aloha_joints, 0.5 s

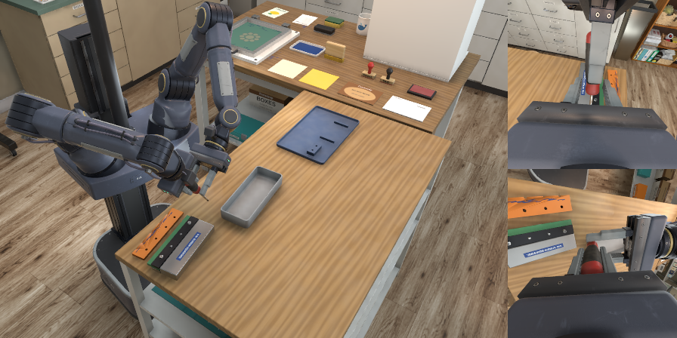R joints 16 39 41 77 -14 77 6, 504 -90 187, -15 48 -87, -26 82 50, 29. L joints -17 35 -1 105 74 32 59, 501 -74 163, 28 -82 -50, -95 -32 0, 40. Torso joints 508. Camera 1221 -571 996, -53 53 -66, 71 71 1
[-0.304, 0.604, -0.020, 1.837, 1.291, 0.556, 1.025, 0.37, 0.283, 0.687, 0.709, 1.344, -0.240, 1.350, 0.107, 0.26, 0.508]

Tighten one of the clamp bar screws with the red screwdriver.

[-0.297, 0.570, -0.032, 1.856, 1.266, 0.576, 1.044, 0.50, 0.282, 0.686, 0.709, 1.344, -0.240, 1.350, 0.107, 0.00, 0.508]
